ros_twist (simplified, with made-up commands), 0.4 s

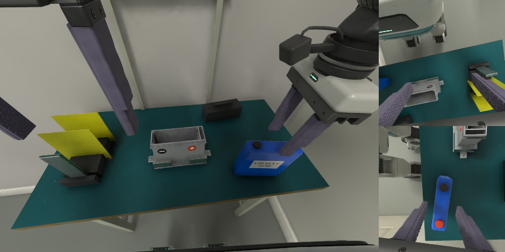R 331 -224 182, 0 0 -100, 100 -10 0, 61. L 273 136 311, 0 0 -100, 0 100 0, 128. Base. Camera 148 -4 444, 66 -3 -75, -5 -100 0

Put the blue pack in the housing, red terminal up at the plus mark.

right_twist: {linear: {x: 0.000, y: -0.004, z: -0.007}, angular: {x: 0.00, y: 0.00, z: 0.02}}
right_gripper: {position: 0.061}
left_twist: {linear: {x: 0.000, y: 0.000, z: 0.000}, angular: {x: 0.00, y: 0.00, z: 0.00}}
left_gripper: {position: 0.128}
cmd_vel: {linear: {x: 0.000, y: 0.000}, angular: {z: 0.000}}
